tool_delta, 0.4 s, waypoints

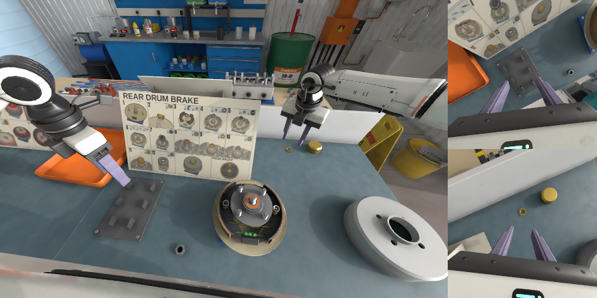R 278 413 441, 13 98 15, 78 -1 -62, 50. L -309 356 235, 0 100 0, 87 0 -49, 74. Base. Head 6 47. Camera 538, 0 73 68, 100 0 0

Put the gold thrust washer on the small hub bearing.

R552496578502508495500 L500500500500500500500
